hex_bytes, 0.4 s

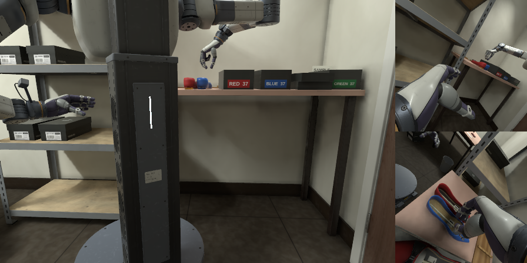R 61 -88 1280, 4 100 5, -100 4 -2, 14, tips 15 32 124, 24 61 125, 7 61 125, -10 41 66, -21 39 60. L -425 90 867, 95 23 19, 10 34 -94, 96, tips 15 12 123, 21 -106 124, 4 -106 125, -13 -107 122, -28 -104 102. Base. Camera 854, 0 21 98, 100 0 0

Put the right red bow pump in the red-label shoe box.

7E8C9098F7BB88885BDBC800800800800800800800800800800800800800800800800800800800800800000800800800800800800800800800800800800800800800800800800
